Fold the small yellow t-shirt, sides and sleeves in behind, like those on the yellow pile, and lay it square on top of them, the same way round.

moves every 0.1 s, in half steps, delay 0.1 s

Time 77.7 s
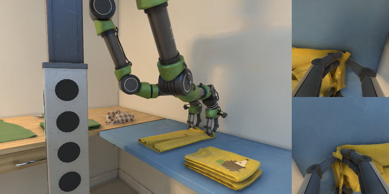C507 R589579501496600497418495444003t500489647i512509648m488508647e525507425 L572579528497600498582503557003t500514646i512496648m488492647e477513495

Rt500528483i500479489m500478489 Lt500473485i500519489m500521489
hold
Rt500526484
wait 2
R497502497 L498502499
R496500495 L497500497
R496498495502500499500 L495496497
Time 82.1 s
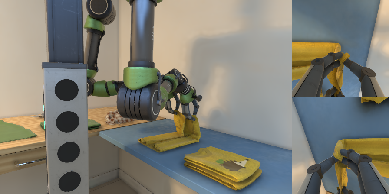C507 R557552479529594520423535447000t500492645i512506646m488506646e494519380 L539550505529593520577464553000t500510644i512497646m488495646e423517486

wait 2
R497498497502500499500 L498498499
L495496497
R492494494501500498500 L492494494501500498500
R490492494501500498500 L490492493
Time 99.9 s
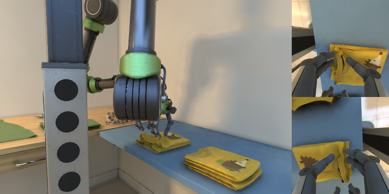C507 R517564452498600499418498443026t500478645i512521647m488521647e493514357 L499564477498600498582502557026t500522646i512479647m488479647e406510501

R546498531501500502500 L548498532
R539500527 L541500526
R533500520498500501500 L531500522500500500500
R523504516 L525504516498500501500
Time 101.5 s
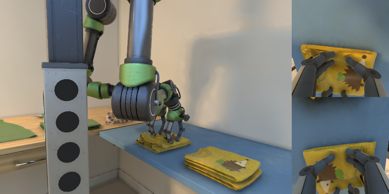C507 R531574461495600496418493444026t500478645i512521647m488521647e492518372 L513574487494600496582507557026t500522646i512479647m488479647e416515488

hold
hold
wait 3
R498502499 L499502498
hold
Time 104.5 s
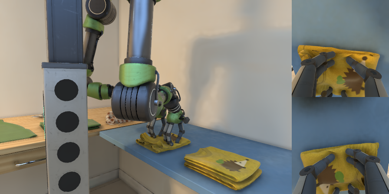C507 R531576461495600496418493444029t500476646i512522647m488523647e492518372 L513576487494600496582507557029t500524646i512478647m488478647e417515488

R493500496502500499500t500471497m500527498 L493502496t500529497i500480499
R493500496t500478497m500510500 L492500494t500521497i500492500
R492500494m500498501 L492500494i500501501
R493500496t500499501i500499500m500497501 L492500494501500498500t500504500i500502501
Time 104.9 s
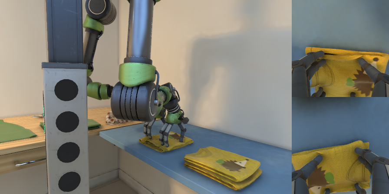C507 R530577460495600496418494443087t500444643i512544647m488552645e491517370 L513577486494600496582507557085t500556643i512452646m488456647e416515489

R492500494t500513503i500495500m500495501 L492500494t500493503i500504501m500503500
R492500494501500498500t500521502i500490499m500492500 L492500494t500484503i500506500m500507500
R492500494t500524500i500487499m500488500 L492500494t500479502i500510500m500511500
R492500494 L492500494t500481500i500511499m500511499
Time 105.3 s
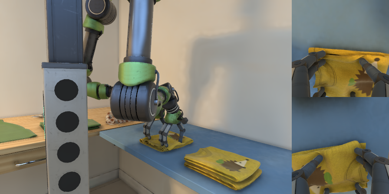C507 R529577459495600497418494443074t500451645i512541646m488545647e491517369 L511577485495600497582505557079t500553645i512456647m488457647e415514490

R492500494t500510500i500492500m500492500 L492500494i500509499m500509499
R492500494t500505500i500494500m500494499 L492498494501500498500t500492499i500507499m500507499
R492500494i500495500 L492498494i500506500m500506500
R492500494501500498500m500497500 L493500496
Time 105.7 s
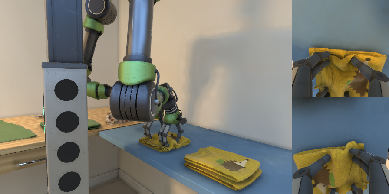C507 R528577459496600497418495443047t500468644i512530646m488534646e491517368 L510577484496600497582505557050t500535645i512467646m488468646e414514491

R490500494 L493500496t500499500
R490500494t500501501 L492500494
R492500494t500500501 L492500494
R495500495 L492500494502500499500t500500501
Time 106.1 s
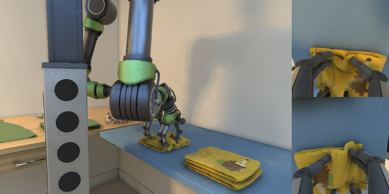C507 R527577458497600498418496443044t500468645i512527646m488532646e491516366 L509577484497600498582504557045t500533645i512471646m488472646e412513492

R495500495
Ri500500501 L495500497
hold
Li500500501
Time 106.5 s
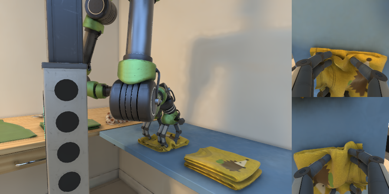C507 R526577457497600498418497443045t500467645i512527646m488532646e491516365 L508577483497600498582503557045t500534645i512471646m488472646e412513493

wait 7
R499498498 L500498500
hold
R499496498 L500496500
hold
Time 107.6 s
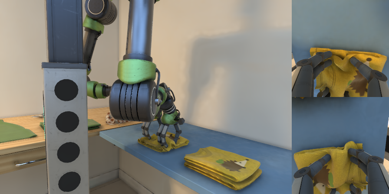C507 R526577457497600498418496443045t500467645i512527647m488532646e491516365 L508577483497600498582503557045t500534646i512471647m488472646e412513493

R498496501 L498496499
R498496501 L498496499
L498494499
R500496500
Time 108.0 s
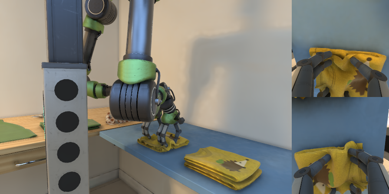C507 R526576457497600498418496443045t500468645i512527647m488532646e491516365 L508576483497600498582503557045t500534646i512471647m488472646e412513493

R499494498 L500494500
R499494498 L500494500
R499494498 L500494500
R500492500 L499492498
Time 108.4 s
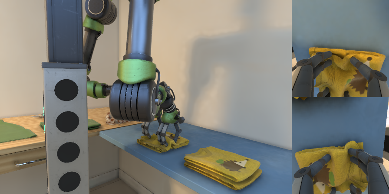C507 R526575457497600498418496443044t500468645i512527647m488532646e491516365 L508575483497600498582503557045t500534646i512471647m488472646e411513493

R500490500 L499492498
R500490500 L499490498
R500488500 L500488500
R500486500 L500486500
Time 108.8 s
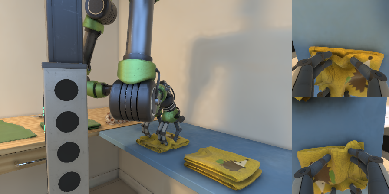C507 R526574457497600498418496443044t500468645i512527647m488532646e491516365 L508574483497600498582503557045t500533646i512471647m488472646e411513493

R498482499i500499500 L500482500
R498480499t500497500i500507500m500502500 L500480500t500501500i500495500m500494501
R498478499t500489500i500515500m500511500 L498476499t500510500i500487500m500485501
R500474500t500485500i500518500m500514500 L498476499t500514500i500484500m500483500
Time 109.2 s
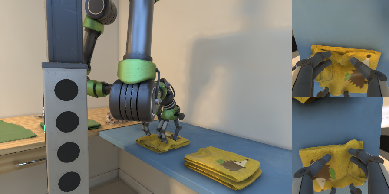C507 R526571457497600498418496443048t500466645i512530647m488533646e491516365 L508571483497600498582503557048t500534646i512469647m488469647e411513493

R500474500 L498474499
R500472500t500494500m500506500 L500474500
R500474500 L500474500t500502500m500497500
R499478498 L500478500
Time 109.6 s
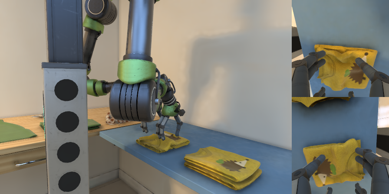C507 R526567457497600498418497443075t500453646i512545647m488545646e491516365 L508567483497600498582503557075t500547646i512455647m488455646e411513493

R499484498 L499482498
R498490501
L499494498
hold
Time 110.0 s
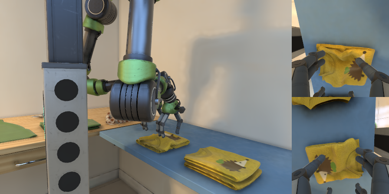C507 R526564457497600498418496443075t500453646i512546647m488545646e491516365 L508565483497600498582504557076t500547646i512455647m488454647e411513493

R499498498 L500498500
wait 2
R500500500t500508500i500492500m500491500 L498500501
R503500503t500512500i500488500m500488500 L495500504499498498500
R506500507t500512500i500488500m500488500 L491498505
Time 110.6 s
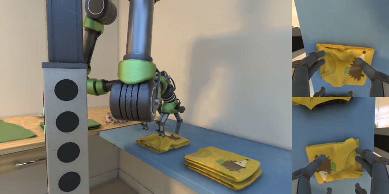C507 R526564457497600498418496443067t500457646i512542647m488541646e491516365 L508564483497600498582503557076t500547646i512455647m488454647e411513493

R508500508499500502500t500512500i500488500m500488500 L488498508499496498500
R511500511t500503500i500498500m500498500 L482498511500494500500
R514500513499500502500t500511497i500491498m500491498 L479498514500492500500
R518500518499500502500t500505500i500494500m500495500 L476498517502492499500
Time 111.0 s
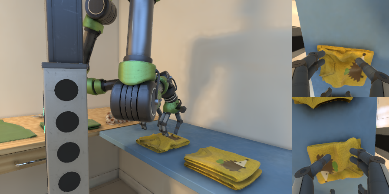C507 R527564459496600497418495443045t500468646i512531647m488531647e491517367 L506564485498600498581503559076t500547646i512455647m488454647e409512493

R518500520497500505500t500504500i500495500 L474496520502492499500
R519500524497500505500t500505500i500496500m500497500 L472496520502492499500
R522500525497500505500t500515495i500489497m500489497 L472496520500490500500
R522500525497500505500t500499500i500500501m500499500 L472498520500490500500
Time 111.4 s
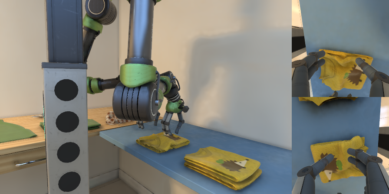C507 R530565462494600496418492444031t500476645i512524646m488525646e492518373 L502564488498600499578502562076t500547646i512455647m488454647e405510492

R520502528497500505500i500503501 L472498520502490499500
R518502528495500505500t500492503m500505502 L472498520502492499500
R518502528 L472496520501492498500
R516502529497500505500 L472496520499492498500
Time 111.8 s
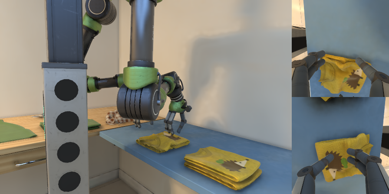C507 R534565467491599494418489444033t500474645i512524647m488524646e494519379 L498563491498600499575502567076t500547646i512455647m488454647e401508491

R516502529497500505500 L472496518500490500500
R515502531495500505500 L472496518502490499500
R514504534495500505500 L474498518502490499500
R512506536495500505500 L472498520502492499500
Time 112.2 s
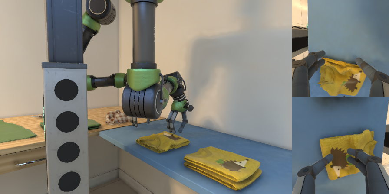C507 R536565471488599491419485444034t500474646i512525647m488525647e496519386 L493563494499600499571501570076t500547646i512455647m488454647e396505489

R513508538495500505500 L472498520502492499500
R511508540496500507500 L474496518502492499500
R509510541496500507500 L476496517502492499500
R509510539496500507500 L479496514500492500500
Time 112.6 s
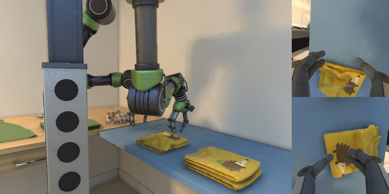C507 R538567478484598489419480445034t500474646i512525647m488525647e500519394 L489563498499600500568501574076t500547646i512455647m488454647e392503486

R508512535495500505500 L483498513500494500500
R506512529497500505500 L486498508500496500500
R505514524497500505500 L489500505
R503516518497500505500
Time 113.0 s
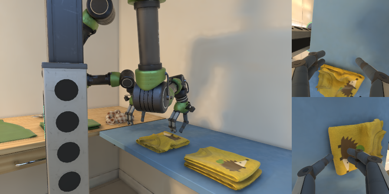C507 R539569484481597486420476445034t500474646i512525647m488525647e503518402 L486562500499600500565501576076t500547646i512455647m488454647e389501483

R503518512
R502520508
R501520504 L499498498500498500500
R501522502
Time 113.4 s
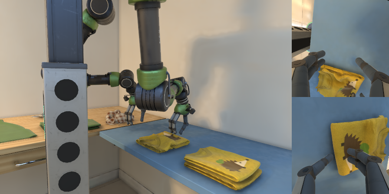C507 R540572486479597485420474445034t500474646i512525647m488525647e504517405 L486562500500600500565500576076t500547646i512455647m488454647e389501482

R501520502
R500518500
R500514500
R499512498
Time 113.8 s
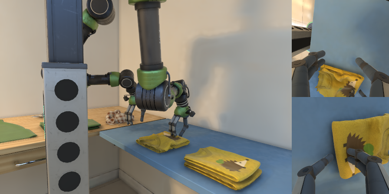C507 R540575486479597485420474445034t500474646i512525647m488525647e504517405 L486562500500600500565501576076t500547646i512455647m488454647e389501482

R499508498
hold
hold
hold
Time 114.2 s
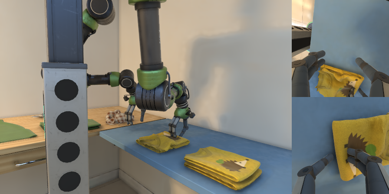C507 R540577486479597485420474445034t500474646i512525647m488525647e504517405 L486562500500600500565501576076t500547646i512455647m488454647e389501482

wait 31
R498502499
R495504497
R493508496
R492508494
R492510492
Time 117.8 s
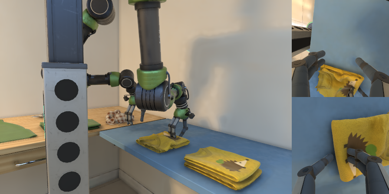C507 R539578486479597485420474445034t500474646i512525647m488525647e504517405 L486562500500600500565501576076t500547646i512455647m488454647e389501482

R494508493
R495508495
R496508495
R496506495
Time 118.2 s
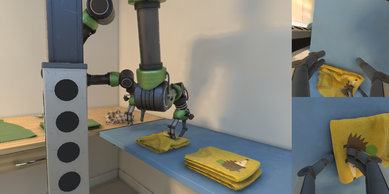C507 R539578486479597485420475445033t500474645i512525647m488525647e504518404 L486562500500600500565501576076t500547646i512455647m488454647e389501482

R496504495
Rt500499500
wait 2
R499502496i500499500m500499500
Rt500504501i500495500m500495500
hold
Rt500504500i500495500m500495500
